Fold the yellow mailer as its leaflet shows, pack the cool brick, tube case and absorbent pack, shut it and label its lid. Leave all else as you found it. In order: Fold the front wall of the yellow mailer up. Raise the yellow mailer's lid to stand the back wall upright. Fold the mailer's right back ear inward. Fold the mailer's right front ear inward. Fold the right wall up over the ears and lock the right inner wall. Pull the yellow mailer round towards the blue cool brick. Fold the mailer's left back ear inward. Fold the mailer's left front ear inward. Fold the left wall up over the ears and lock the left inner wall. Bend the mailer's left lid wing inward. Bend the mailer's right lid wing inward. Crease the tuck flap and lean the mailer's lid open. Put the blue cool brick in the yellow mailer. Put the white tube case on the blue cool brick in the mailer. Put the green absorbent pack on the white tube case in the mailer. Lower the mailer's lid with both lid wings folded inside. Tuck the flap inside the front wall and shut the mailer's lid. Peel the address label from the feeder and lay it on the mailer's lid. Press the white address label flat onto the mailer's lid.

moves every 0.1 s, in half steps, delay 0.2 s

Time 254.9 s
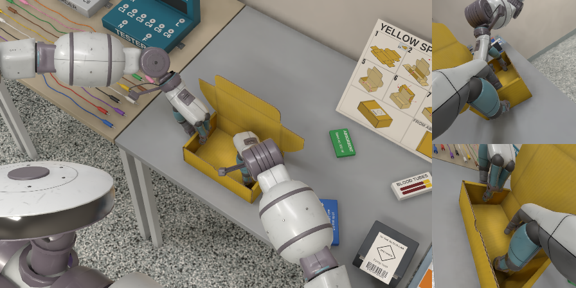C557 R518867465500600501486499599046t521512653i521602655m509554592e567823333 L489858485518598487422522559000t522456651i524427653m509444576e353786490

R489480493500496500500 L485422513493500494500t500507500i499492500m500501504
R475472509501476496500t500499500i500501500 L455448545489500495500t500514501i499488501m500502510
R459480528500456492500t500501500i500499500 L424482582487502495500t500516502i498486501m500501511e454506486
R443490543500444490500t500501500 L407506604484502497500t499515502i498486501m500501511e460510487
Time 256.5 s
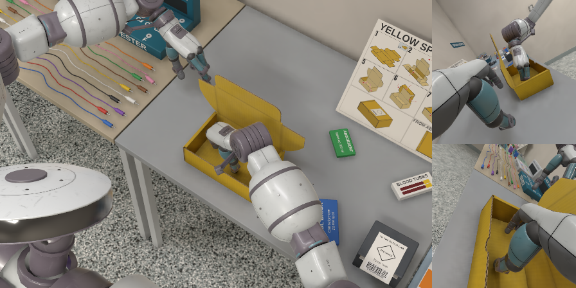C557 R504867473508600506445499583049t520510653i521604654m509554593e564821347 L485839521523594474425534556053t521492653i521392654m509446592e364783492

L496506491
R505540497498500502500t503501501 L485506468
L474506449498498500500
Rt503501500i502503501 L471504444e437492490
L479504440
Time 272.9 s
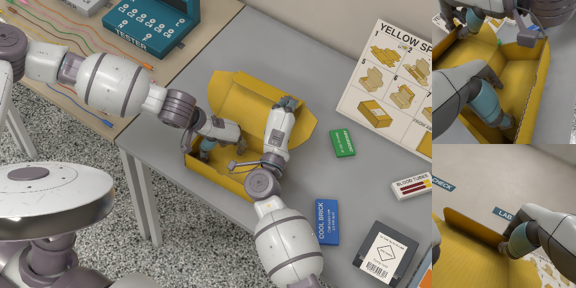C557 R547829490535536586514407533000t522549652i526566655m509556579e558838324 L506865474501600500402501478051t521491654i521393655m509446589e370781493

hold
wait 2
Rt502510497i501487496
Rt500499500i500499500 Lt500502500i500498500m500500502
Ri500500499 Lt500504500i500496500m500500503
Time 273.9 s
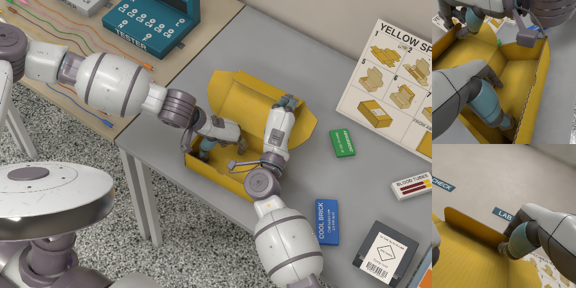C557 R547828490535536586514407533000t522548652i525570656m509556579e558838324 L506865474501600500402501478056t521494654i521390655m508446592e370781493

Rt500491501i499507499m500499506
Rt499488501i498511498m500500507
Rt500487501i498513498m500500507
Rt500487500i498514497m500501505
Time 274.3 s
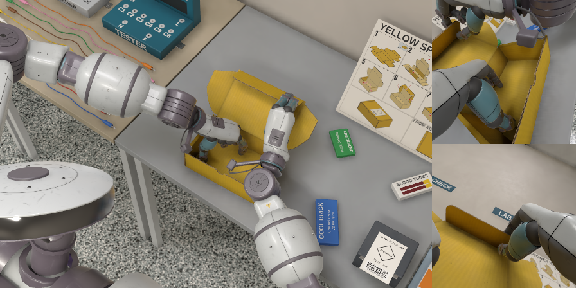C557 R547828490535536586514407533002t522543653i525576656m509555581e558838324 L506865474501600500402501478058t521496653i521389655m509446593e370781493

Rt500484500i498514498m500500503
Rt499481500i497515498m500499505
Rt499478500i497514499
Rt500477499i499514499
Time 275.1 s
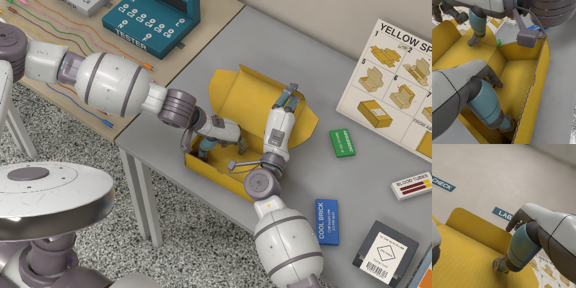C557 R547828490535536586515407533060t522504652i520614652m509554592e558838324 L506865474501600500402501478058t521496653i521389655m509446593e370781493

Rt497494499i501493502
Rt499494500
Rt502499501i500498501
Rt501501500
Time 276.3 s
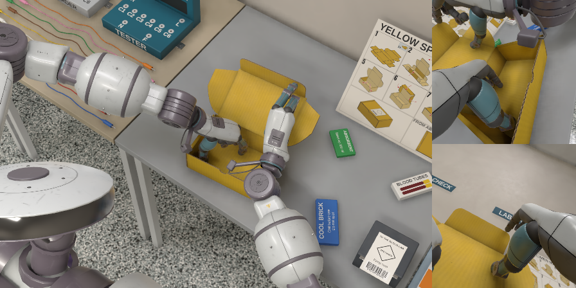C557 R547829490535536586515407533059t523503652i521610655m509554592e558838324 L506865474501600500402501478056t522494653i521389655m509446593e370781493

hold
Rt499501501
hold
R498496498494500501500t499500501
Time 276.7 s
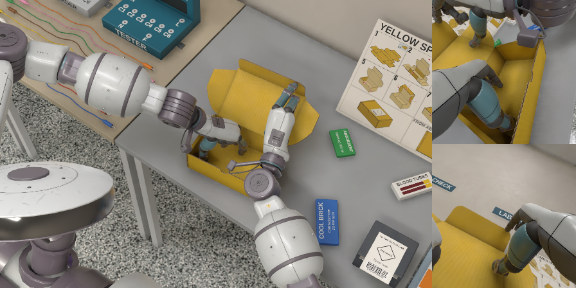C557 R547829490535536586515407533055t522507652i521610655m509554592e558838324 L506865474501600500402501478057t522495653i521389655m509446593e370781493

R492484488487498503500t499499500
R488468479482498506500t499497500 Lt499501500
R485454476482500508500t500497500e539446492
R483440476482500508500e542436497
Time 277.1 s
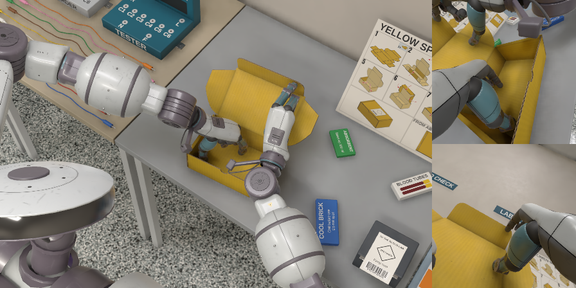C557 R545826488534543584516410540055t521507653i521610655m509554593e562834322 L506865474501600500402501478058t522496653i521389655m509446593e370781493

R481434473480500508500t501500500e543432499
R477426464475500509500e545422500
R470410452471500512500e549406503 Lt500499500
R471412444464500516500e549392503
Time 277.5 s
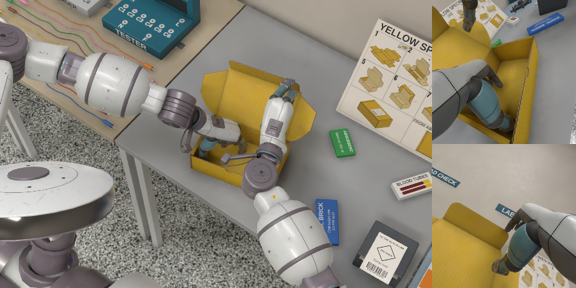C557 R542816483532554578521416550057t521505653i521610655m509554593e568824322 L506865474501600500402501478058t521496653i521389655m509446593e370781493

R484444441452500520500e545388502
R500476445443500524500e536396504 L500498500
R509494449439498527500e530404505 L502492502
R517506451437496527500e521416505 L502476500
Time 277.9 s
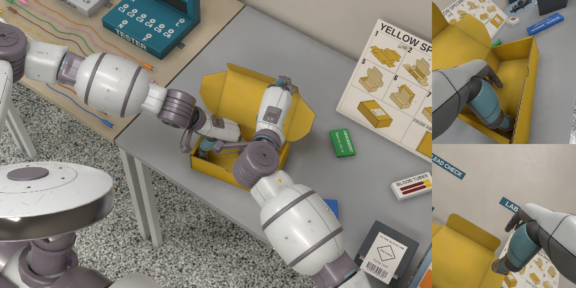C557 R538803469524579556530439573056t522506653i521610655m509554593e579800322 L506865474501600500402501478058t521496653i521389655m509446593e370781493

R524516448438488523500e518428494 L497450495
R528524447445476516500e513444476 L490420492500498502500
R534534448461456508500 L478396489498496502500
R537540453477442503500 L458392495496492499500
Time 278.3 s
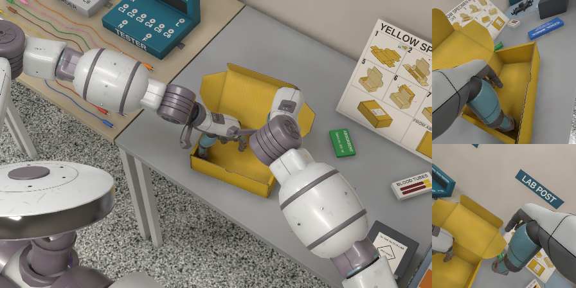C557 R541805459510596524532474591056t522506653i521610655m509554593e582788322 L506858474501600500402501478058t521496653i521389655m509446593e369779494

R542546458488436499500 L424412510491490494500e398460488
R541546462490434498500 L395438528484486488500e362472473
R539548464493434496500 L383450548479484485500e343480461
R537548463493434496500 L391450564472480486500
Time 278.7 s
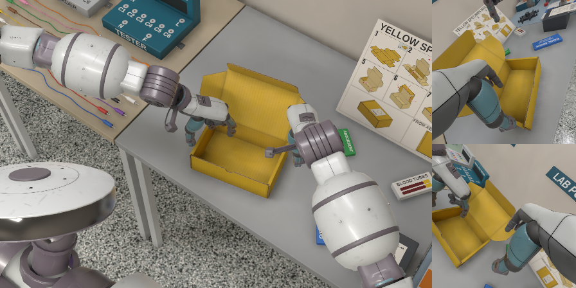C557 R550814448503599511488490599056t522506653i521610655m509554593e583783308 L492838474505600495404503471058t521496653i521389655m509446593e351769491

R539550462493434494500 L413448579468476487500
R544548461493434492500 L439450583468476487500
R544550461493434492500 L459460575472478488500
R541550462493434492500 L476474554479484491500
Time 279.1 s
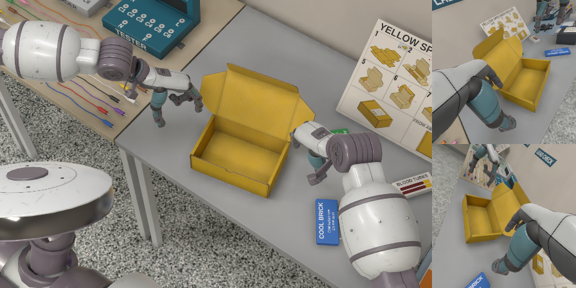C557 R557823440504600508445495583056t522506653i521610655m509554593e582785304 L474827488518596477411506456058t521496653i521389655m509446593e326767482

R539550462494432490500e498514518 L488486528
R538550459496432491500e499510522
R540550458498434491500e499510522
R540562460495438493500e496518526
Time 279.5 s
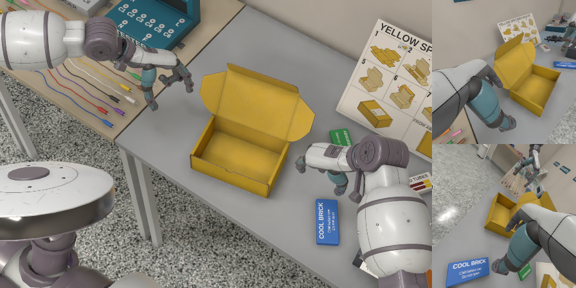C557 R565832432506599509413501549056t522506653i521610655m509554593e582788307 L471823495523592470414505449058t521496653i521389655m509446593e321767480

R534586467493444496500e495526534
R526602477487456501500e493532541
R515602489485476503500
R508574500487492503500 L502500502
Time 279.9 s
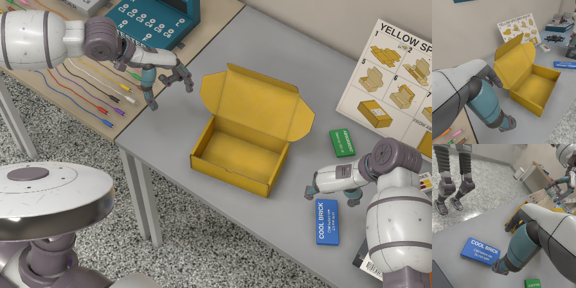C557 R572847425504600508401503512056t522506653i521610655m509554593e581792312 L471824494523593470414505449058t521496653i521389655m509446593e322767480

R502542500
hold
R500502498
hold
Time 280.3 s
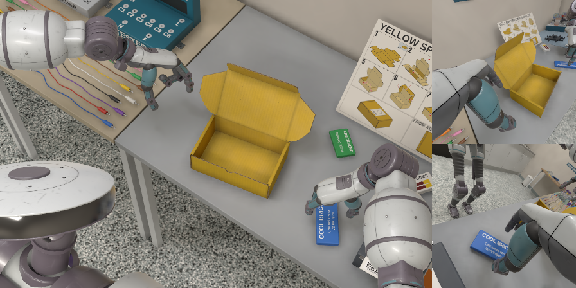C557 R573857425502600503400502508056t522506653i521610655m509554593e580796317 L471824495523593470414505449058t521496653i521389655m509446593e322767480

hold
hold
R500500498 L500500500
R499496496 L498496498
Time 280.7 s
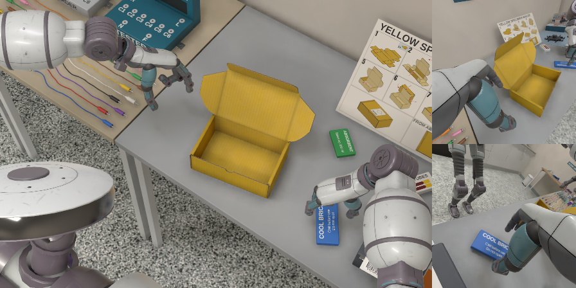C557 R573857424502600503400502508056t522506653i521610655m509554593e580796316 L471824495523593470414505449058t521496653i521389655m509446593e322767480

R497496495
R497496497 L498496498
hold
R500500500
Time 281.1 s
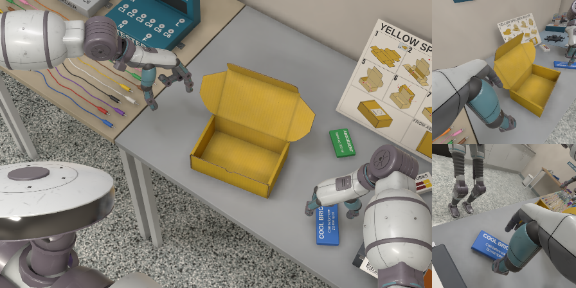C557 R572856424503600503400502508056t522506653i521610655m509554593e580796316 L471823494523593470414505449058t521496653i521389655m509446593e321767480

hold
Rt500501500
R500518500498498502500t500505500i500497500
R500542500495498503500t500506500i500496500
R500558502495498505500t500506500i500496500
R502554500497498503500t499505500i500496500
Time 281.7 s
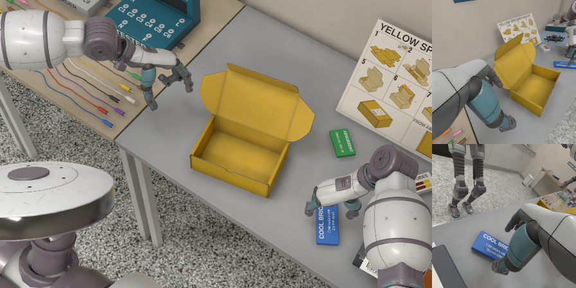C557 R572858423502600502400502507053t522508653i521609655m509554593e580798317 L471823494523593470414505449058t521496653i521389655m509446593e321767480

R500536500t499505500i500496500e498508510
Ri500496500
Rt500504500i500496500
Rt500504500i500495500
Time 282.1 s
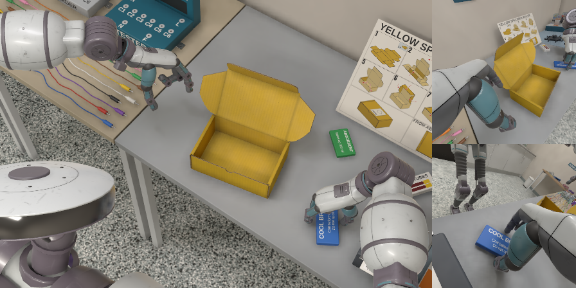C557 R572868424500600500400500506044t521515653i521604655m509554593e579800319 L471823494523593470414505449058t521496653i521389655m509446593e321767480

Ri500495500
Rt500504500i500495500
Ri500495500
Rt500504500i500495500
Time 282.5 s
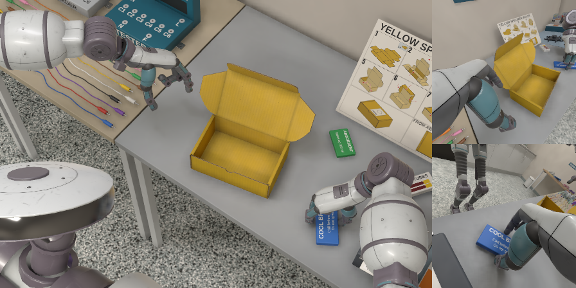C557 R572867423500600500400500506038t521518653i521599655m509554593e579800319 L471823494523593470414505449058t521496653i521389655m509446593e321767480

Rt500501500i500497500
Rt501506499i501494499m500500498
Rt501511499i501490499m500499496
Ri501489499
Rt501513498i502488498m500500496
Ri502487498m500500496
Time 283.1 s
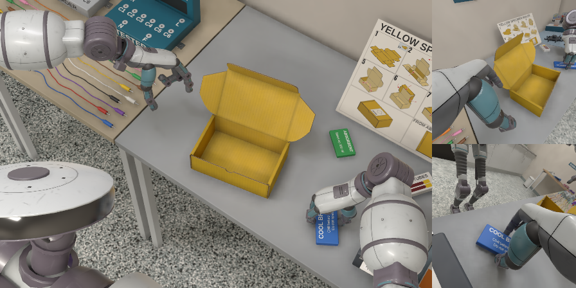C557 R572867423500600500400500506033t521521653i521595655m509554590e579800319 L471823494523593470414505449058t521496653i521389655m509446593e321767480

Rm500500496
Rm500500496
hold
Rt501512499m500500496
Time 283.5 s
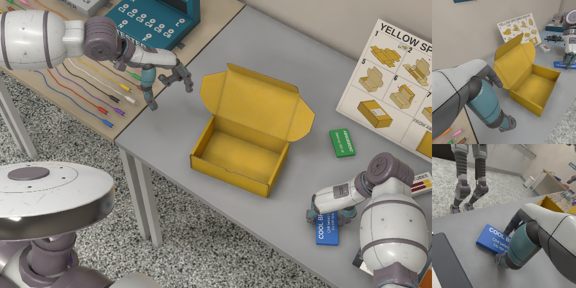C557 R572867423500600500400500506033t521521653i522594655m509554585e579800319 L471823494523593470414505449058t521496653i521389655m509446593e321767480

hold
hold
R498498500m500501498
hold
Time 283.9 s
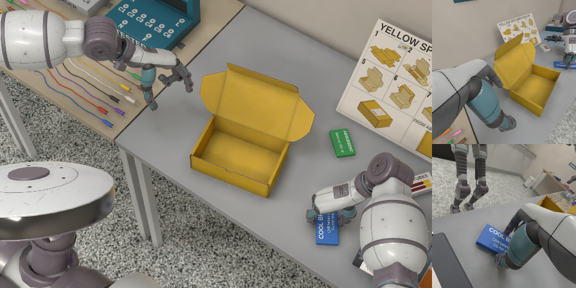C557 R572867423500600500400500506033t521521653i522594655m509554581e579800319 L471823494523593470414505449058t521496653i521389655m509446593e321767480

hold
R500460498504508499500
R500420498509516498500
R498382500513528495500
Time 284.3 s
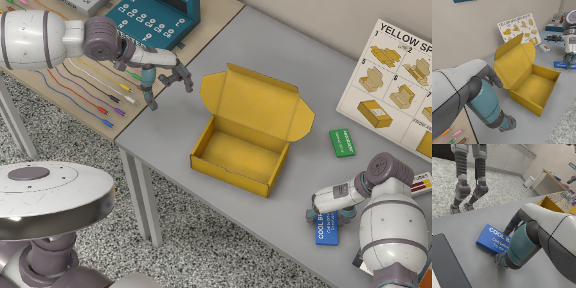C557 R572867423500600500400500507033t521521653i522594655m509555579e579799317 L471823494523593470414505449058t521496653i521389655m509446593e321767480

R493380503512540494500e512452439
R489410512507552495500e508458444
R485454521502562500500e502476453
R482488527500568502500e499490461
